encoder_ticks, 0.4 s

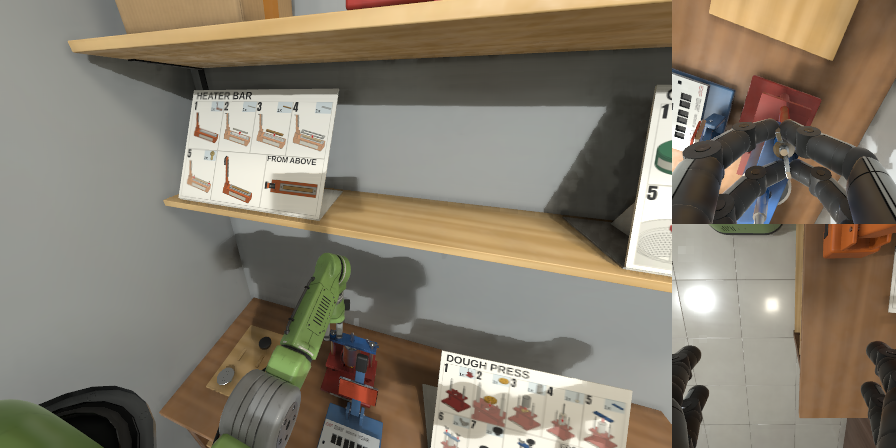R joints 70 -20 89 44 119 149 47, 219 -582 233, 0 0 -100, 100 3 0, 126, tips 18 -74 147, 18 74 147, -18 74 147, -18 -74 147. L joints -2 -6 89 22 130 135 -29, 538 178 229, -1 0 -100, 95 32 -1, 0, tips 19 3 145, 18 -12 147, -18 -3 145, -18 11 147. Torso joints 756. Base. Camera 119 28 869, 82 28 -49, 32 -95 0
2848,1823,3064,2544,3402,3744,2581,126,18,-74,147,18,74,147,-18,74,147,-18,-74,147,2021,1985,3062,2303,3524,3583,1718,0,19,3,145,18,-12,147,-18,-3,145,-18,11,147,756,0,0,2048

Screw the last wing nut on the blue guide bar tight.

2848,1823,3064,2544,3402,3744,2581,126,18,-74,147,18,74,147,-18,74,147,-18,-74,147,2022,1984,3072,2289,3535,3573,1637,0,19,-6,139,18,16,132,-18,11,136,-18,-16,132,756,0,0,2048
